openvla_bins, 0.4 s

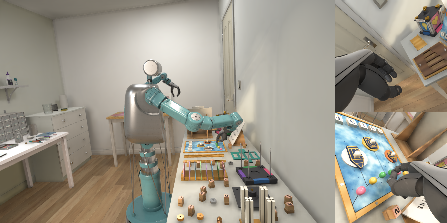R 391 228 1350, 8 98 17, -37 -13 92, 0, tips 33 78 95, 29 114 120, 5 40 64. L 78 -162 1950, 8 98 17, -100 9 -2, 20, tips 15 -29 124, 21 -64 125, 4 -64 125. Base. Camera 507, -8 -98 -17

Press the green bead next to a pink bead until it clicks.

130 143 125 128 128 128 0 128 128 128 128 127 129 128 128 128 128 128 128 128 128 128 53 128 128 128 128 128 128 128 128 128 128 128 128
